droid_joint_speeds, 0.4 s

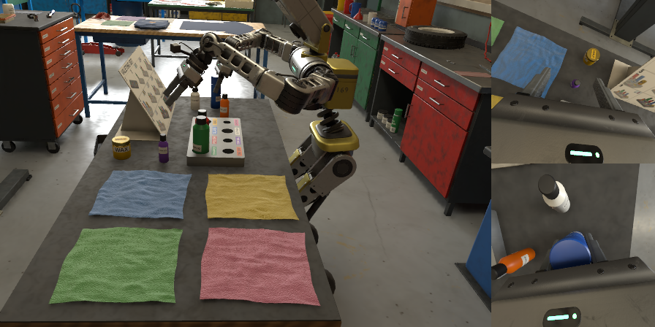R joints 97 65 -91 125 -100 80 -128, 422 -230 911, 34 5 -94, 16 -99 0, 45. L joints 103 62 -80 95 71 -81 42, 565 360 1061, 63 11 -77, 17 -99 0, 82. Torso joints 321. Base. Camera 422 1596 1474, -8 -89 -46, -100 6 6

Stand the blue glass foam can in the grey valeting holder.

[0.07, -0.01, 0.07, -0.02, 0.11, 0.09, -0.02, 0.63, 0.00, 0.00, 0.00, 0.00, 0.00, 0.00, 0.00, 0.26, 0.000, 0.000, 0.000, 0.000]
